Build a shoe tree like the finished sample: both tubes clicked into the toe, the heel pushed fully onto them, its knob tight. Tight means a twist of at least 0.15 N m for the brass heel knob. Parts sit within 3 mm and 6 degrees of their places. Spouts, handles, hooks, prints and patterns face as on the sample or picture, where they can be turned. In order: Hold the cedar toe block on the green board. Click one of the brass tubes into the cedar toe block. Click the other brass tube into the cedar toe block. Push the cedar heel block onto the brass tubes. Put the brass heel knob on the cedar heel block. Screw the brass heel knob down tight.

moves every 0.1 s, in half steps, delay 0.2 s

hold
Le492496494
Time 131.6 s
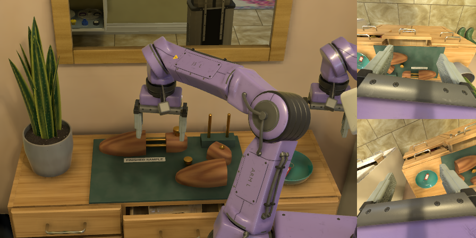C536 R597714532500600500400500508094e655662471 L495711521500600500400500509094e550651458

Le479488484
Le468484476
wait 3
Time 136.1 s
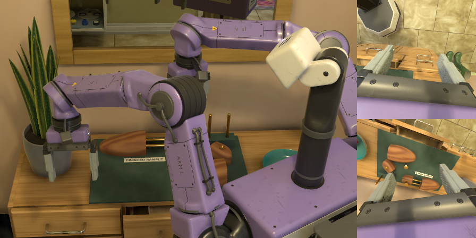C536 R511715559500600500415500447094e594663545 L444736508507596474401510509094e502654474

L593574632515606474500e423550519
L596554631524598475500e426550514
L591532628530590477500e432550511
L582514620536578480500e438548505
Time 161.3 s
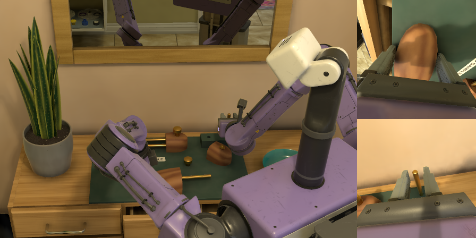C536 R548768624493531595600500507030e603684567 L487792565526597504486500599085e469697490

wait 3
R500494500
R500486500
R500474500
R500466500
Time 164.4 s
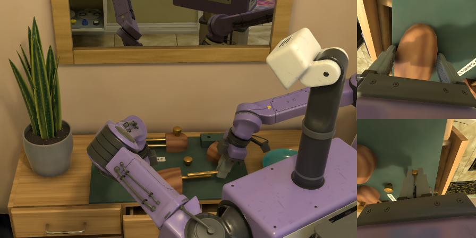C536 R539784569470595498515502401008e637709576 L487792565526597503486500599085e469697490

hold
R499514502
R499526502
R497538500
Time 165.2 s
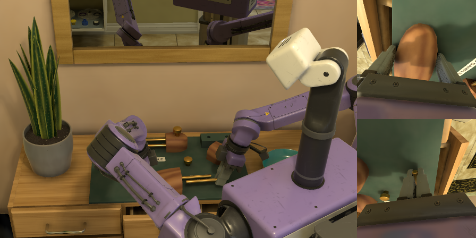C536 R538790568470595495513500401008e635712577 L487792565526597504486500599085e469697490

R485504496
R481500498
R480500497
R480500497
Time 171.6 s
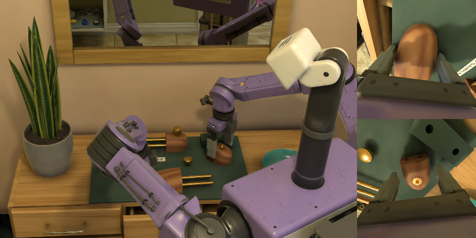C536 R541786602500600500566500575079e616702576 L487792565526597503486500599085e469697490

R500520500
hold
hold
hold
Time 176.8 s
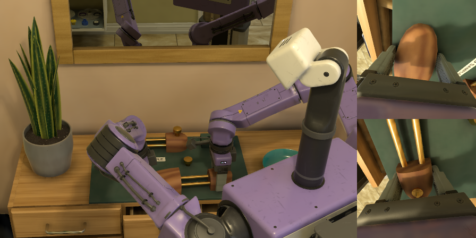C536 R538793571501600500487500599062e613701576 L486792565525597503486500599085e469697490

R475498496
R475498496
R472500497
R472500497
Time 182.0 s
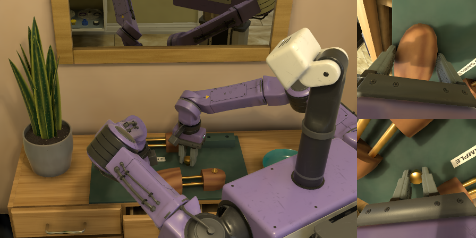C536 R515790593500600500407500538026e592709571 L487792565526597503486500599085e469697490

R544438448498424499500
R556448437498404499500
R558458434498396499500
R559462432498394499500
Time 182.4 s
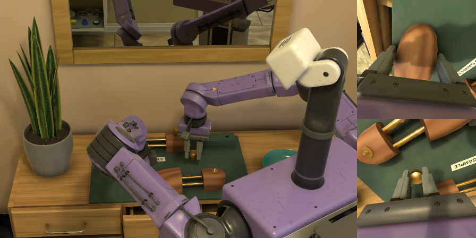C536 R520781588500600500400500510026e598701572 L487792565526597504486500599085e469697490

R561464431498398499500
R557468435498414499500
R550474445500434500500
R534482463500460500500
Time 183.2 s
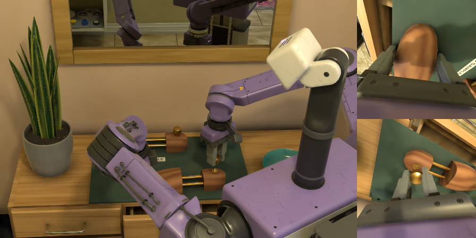C536 R535771571499600500425500434026e615691573 L487792565526597504486500599085e469698490

R500510500
R500520500
R500528500
R500528500
R500522500
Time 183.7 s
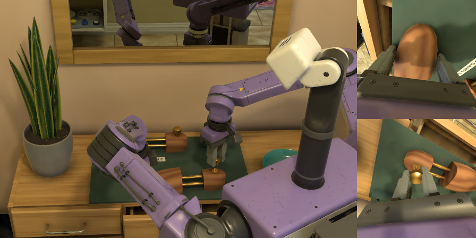C536 R535772571499600500425500434026e615691573 L487792565526597503486500599085e469698490

R500518500
R500514500
R500512500
hold
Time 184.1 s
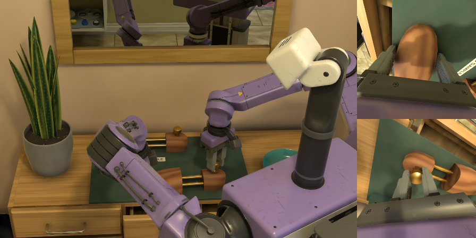C536 R535776571499600500425500434026e614693573 L487792565526597503486500599085e469697490

hold
R500504500500546500505
R500504500500594500500
R500504500500634500500
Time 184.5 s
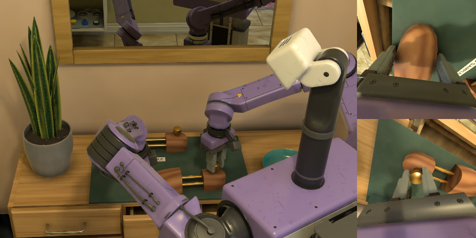C536 R535778571500600500425500434026e614694574 L487792565526597504486500599085e469698490

R500502500500646500500
R500502500500650500500
R500502500500650500500
R500502500500652500500
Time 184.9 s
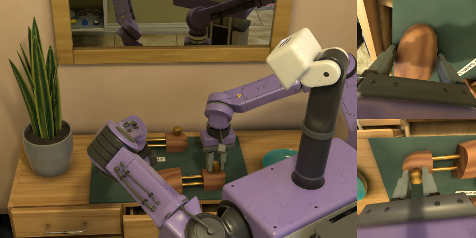C536 R535778571500600500401500487026e614694574 L487792565526597504486500599085e469697490

R500502500500652500500
R500502500500652500500
R502502501500650500500
R503502500502650501500
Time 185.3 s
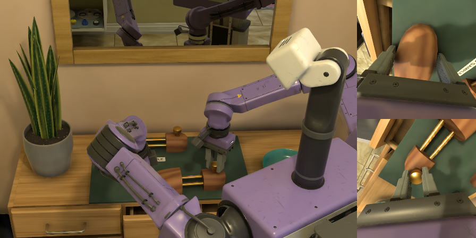C536 R535778571500600500424500565026e614695574 L487792565526597504486500599085e469697490

R503502500502650501500
R501502498500650500500
R500502500500652500500
R500502500500652500500
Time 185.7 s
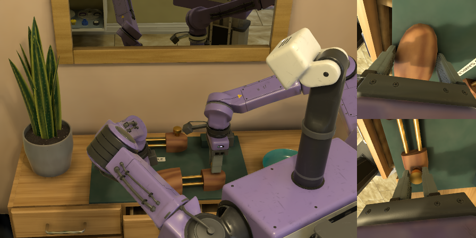C536 R535778571500600500496500600026e615697575 L487792565526597503486500599085e469697490

R500502500500652500500
R500502500500650500500
R500502500500650500500
R501502498500650500500
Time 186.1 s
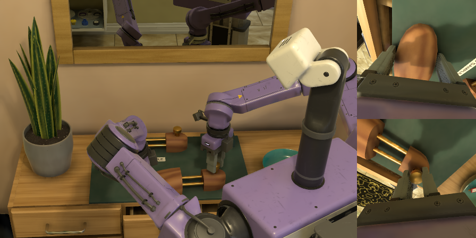C536 R535778571500600500572500569026e615698575 L487792565526597503486500599085e469698490

R501502498500650500500
R500502500500650500500
R500502500500652500500
R500502500500652500500
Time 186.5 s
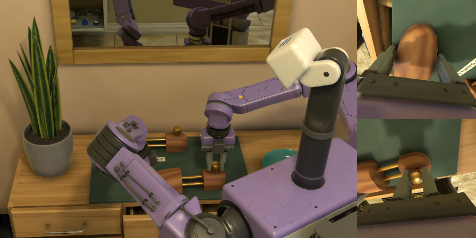C536 R535778571500600500600500494026e616700576 L487792565526597503487500599085e469698490

R500502500500652500500
R500502500500650500500
R500502500500644500500
R500502500500608500500
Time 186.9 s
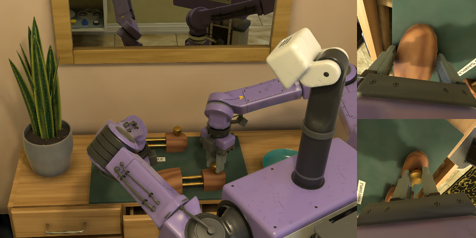C536 R535778571500600500562500421026e617703576 L487792565526597503486500599085e469698490

R500502500500566500512
R500502500500526500500
R497502500500498500500
R497500500500450500500
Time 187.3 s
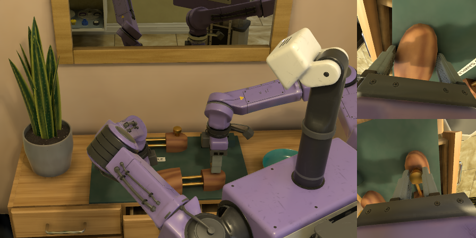C536 R535778571500600500500500400028e617705577 L487792565526597503486500599085e469698490

R499500502500400500500
R500500500500362500500
R500500500500346500500
R500498500500342500500
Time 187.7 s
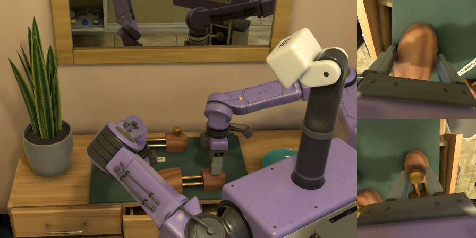C536 R535778571500600500518500402038e617705577 L487792565526597503486500599085e469697490

R500498500500342500500
R500500500500342500500
R500500500500342500500
R500500500500342500500
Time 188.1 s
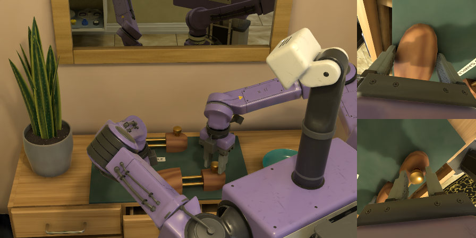C536 R535778571500600500587500450038e616702576 L487792565526597503486500599085e469698490

R500500500500340500500
R502500501500340500500
R500500500500340500500
R500500500500342500500
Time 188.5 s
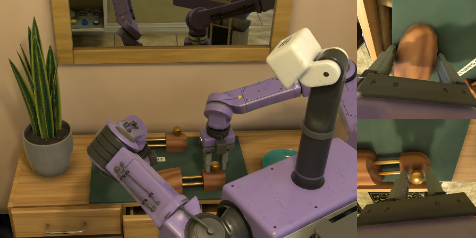C536 R535778571500600500594500535038e615699575 L487792565526597503486500599085e469697490

R500500500500342500500
R500498500500342500500
R500500500500342500500
R500500500500342500500
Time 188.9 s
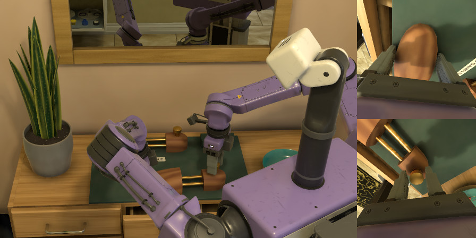C536 R535778571500600500532500595038e615697575 L487792565526597503486500599085e469697490

R500500500500342500500
R500500500500340500500
R500500500500340500500
R500500500500340500500
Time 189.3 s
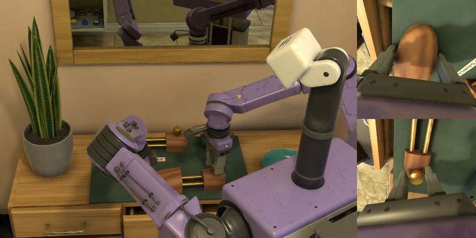C536 R535778571500600500447500585038e614696574 L487792565526597503486500599085e469697490

R500500500500342500500
R500498500501342498500
R500500500501342498500
R500500500501340498500
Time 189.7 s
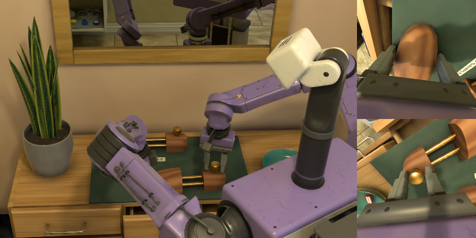C536 R535778571500600500401499512038e614694574 L487792565526597503486500599085e469697490

R500500500498348499495
R500500500498388499500
R500500500500434500500
R500500500500472500495
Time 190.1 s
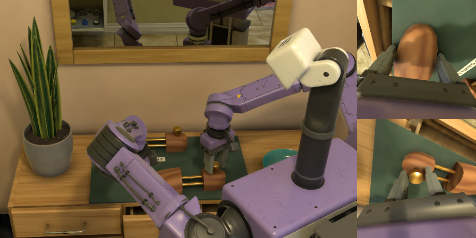C536 R535778571500600501428500431038e613693573 L487792565526597503486500599085e469698490

hold
R500498500500498500495
hold
R500500500
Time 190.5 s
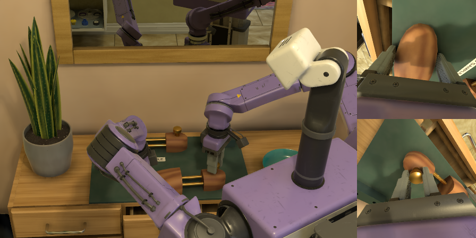C536 R535778571500600500451500413028e613693573 L487792565526597503486500599085e469698490

hold
R500500500500500500495
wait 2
R500500500500550500500
R500500500500598500500
R500500500500642500500
R500500500500654500500
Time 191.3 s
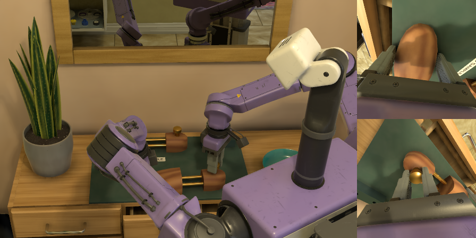C536 R535778571500600500448500415026e613693573 L487792565526597503486500599085e469697490

R500500500500658500500
R500500500500658500500
R500500500500660500500
R500500500502660501500
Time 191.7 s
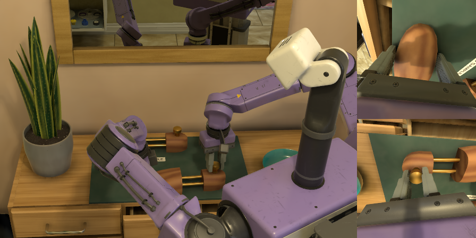C536 R535778571500600500402500479026e613694574 L487792565526597503486500599085e469698490

R500500500502660501500
R498500499502658501500
R498500499500658503500
R498500499500658503500
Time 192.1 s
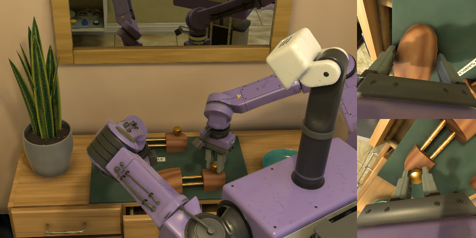C536 R535778571500600500422500563026e614695574 L487792565526597503486500599085e469697490

R498500499500660503500
R500498500500660500500
R500498500500660500500
R499498502500660500500
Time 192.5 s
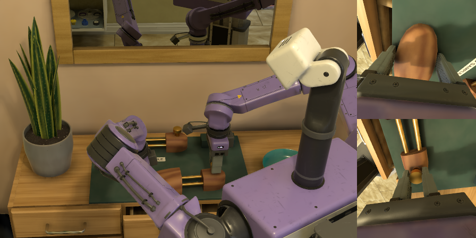C536 R535778571500600500499500600026e614696575 L487792565526597503486500599085e469697490

R500500500502660501500
R500500500502660501500
R498498499502658501500
R500498500500658500500
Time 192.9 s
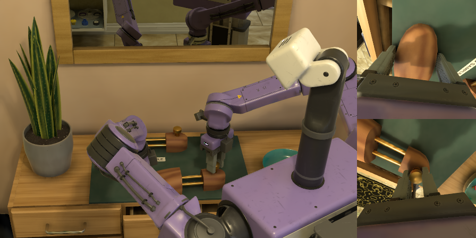C536 R535778571500600500577500564026e615698575 L487792565526597503486500599085e469697490

R500498500500658500500
R500500500500660500500
R500500500502660501500
R500500500502660501500
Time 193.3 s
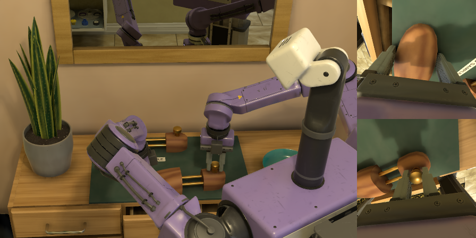C536 R535778571500600500598500481026e615700576 L487792565526597503486500599085e469697490

R500498500500660500500
R500498500500652500500
R500498500500614500500
R501498498500568500512
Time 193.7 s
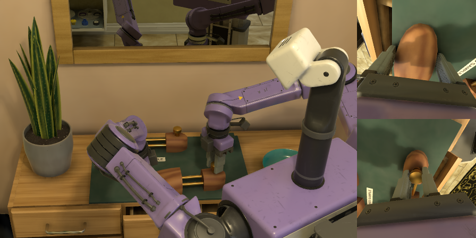C536 R535778571500600500547500412026e616702576 L487792565526597504486500599085e469697490

R501500498
R501500498500498500500
R500502500500450500500
R500502500500400500500
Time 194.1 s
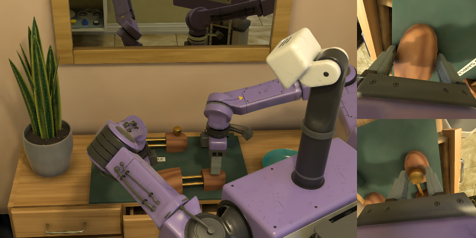C536 R535778571500600500498500400038e616704577 L487792565526597504486500599085e469697490

R500500500500362500500
R500500500500346500500
R500500500500342500500
R500500500500342500500
